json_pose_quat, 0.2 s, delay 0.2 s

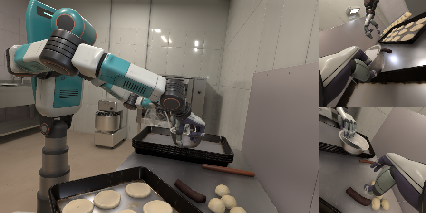R 678 -51 187, 0 19 -98, 47 87 17, 54, tips 15 14 122, 24 85 123, 6 81 123, -9 32 78, -18 33 70. L 577 211 139, 24 -32 -92, -55 73 -40, 0, tips 13 -41 122, 20 -56 121, 4 -52 122, -12 -52 119, -27 -65 107. Camera 796 -736 399, -32 94 -14, 94 34 9
{"right": {"position": [0.678, -0.051, 0.187], "rotation": [0.024, -0.239, -0.966, -0.092], "gripper": 0.054, "thumb": [0.015, 0.014, 0.122], "index": [0.024, 0.085, 0.123], "middle": [0.006, 0.081, 0.123], "ring": [-0.009, 0.032, 0.078], "little": [-0.018, 0.033, 0.070]}, "left": {"position": [0.577, 0.211, 0.139], "rotation": [0.063, -0.310, 0.929, -0.192], "gripper": 0.000, "thumb": [0.013, -0.041, 0.122], "index": [0.020, -0.056, 0.121], "middle": [0.004, -0.052, 0.122], "ring": [-0.012, -0.052, 0.119], "little": [-0.027, -0.065, 0.107]}}

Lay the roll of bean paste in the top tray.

{"right": {"position": [0.708, -0.077, 0.137], "rotation": [0.001, -0.290, -0.957, -0.005], "gripper": 0.053, "thumb": [0.015, 0.013, 0.122], "index": [0.024, 0.082, 0.123], "ring": [-0.009, 0.031, 0.077], "little": [-0.018, 0.033, 0.071]}, "left": {"position": [0.571, 0.298, 0.139], "rotation": [0.082, -0.389, 0.898, -0.191], "thumb": [0.012, -0.065, 0.109], "index": [0.020, -0.045, 0.117], "middle": [0.005, -0.044, 0.117], "ring": [-0.012, -0.047, 0.117]}}
